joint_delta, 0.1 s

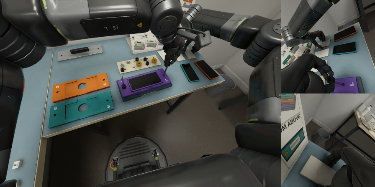R joints 117 40 -118 62 73 -90 110, 642 -453 14, 0 0 -100, 2 -100 0, 49, tips 15 11 124, 24 75 125, 7 76 125, -10 42 58, -22 41 52. L joints 120 -3 -89 86 -96 61 -142, 459 -211 121, 0 0 -100, -56 83 0, 13, tips 15 -32 124, 24 -61 126, 6 -59 125, -10 -42 59, -22 -41 53. Torso joints 145. Base. Camera 178 -18 401, 47 -13 -87, -20 -98 4

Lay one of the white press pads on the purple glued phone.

R498499498499499501501485t501509500i500496499m500496499r500500500l500500500 L480501480513473481517487t501496499i500502499m500502499r500500500l500500500 B500500500
